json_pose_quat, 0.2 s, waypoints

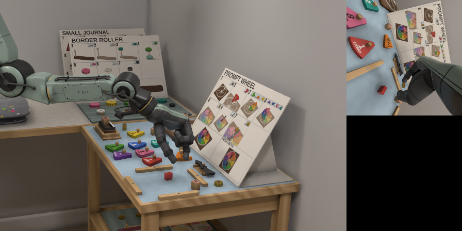R 695 -270 76, 21 -49 -85, 92 40 -1, 15, tips 20 32 149, 21 80 150, 8 52 89, -13 49 79. Base. Camera 226 -1812 690, 27 92 -29, 96 -27 4
{"arm": {"position": [0.695, -0.270, 0.076], "rotation": [0.231, 0.526, 0.803, -0.156], "gripper": 0.015, "thumb": [0.020, 0.032, 0.149], "index": [0.021, 0.080, 0.150], "middle": [0.008, 0.052, 0.089], "ring": [-0.013, 0.049, 0.079]}, "base": [0.000, 0.000, 0.000]}

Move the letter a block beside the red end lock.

{"arm": {"position": [0.707, -0.310, 0.065], "rotation": [0.240, 0.524, 0.802, -0.158], "index": [0.020, 0.079, 0.150], "middle": [0.008, 0.052, 0.090]}, "base": [-0.001, 0.000, 0.000]}
